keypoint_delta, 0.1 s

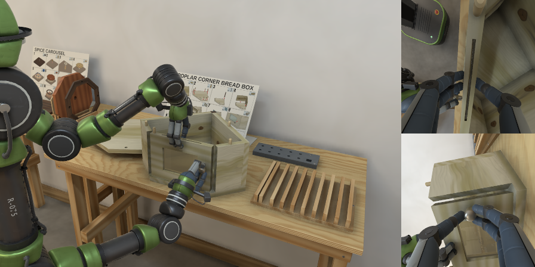R 15 553 923, 42 2 91, -8 100 2, 11, tips 0 -13 146, 12 16 146, -12 14 146. L -57 490 995, 0 100 0, 42 0 91, 13, tips 0 17 145, 12 -14 147, -12 -14 146. Base. Camera 654, 1 42 91, 100 -2 0

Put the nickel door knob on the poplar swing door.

R499500501500512500502491500t500500500 L500500500495499488506499512t500483493i500514494m500513495
